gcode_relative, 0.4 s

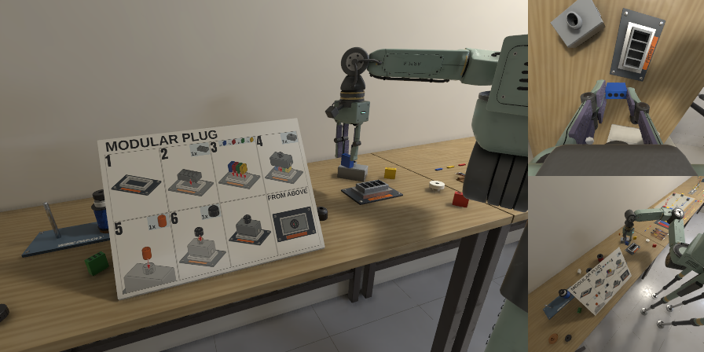R 648 -10 134, 0 0 -100, -98 -21 0, 33. Base. Camera -11 451 390, 88 -27 -38, -31 -95 -5

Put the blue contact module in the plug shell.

G91 G1 X-26.4 Y-34.4 Z-23.7 A-0.1 B0.1 C-9.7 S28.5
